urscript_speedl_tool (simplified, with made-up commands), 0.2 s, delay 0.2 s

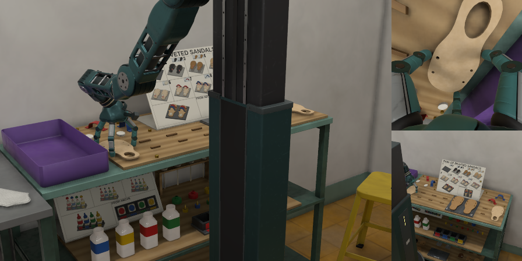R -279 607 1637, 0 100 0, -88 0 -48, 125, tips 0 -63 152, 55 31 153, -75 43 152. Base. Camera 636, 0 32 95, 100 1 0

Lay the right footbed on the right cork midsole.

speedl(in_tool([0.000, 0.000, 0.000, 0.00, 0.00, 0.00]), a=5)
rq_move(81)
set_thumb([0.000, 0.028, 0.000])
set_index([0.000, 0.000, 0.000])
set_middle([0.030, -0.016, -0.003])
set_base([0.000, 0.000, 0.00])
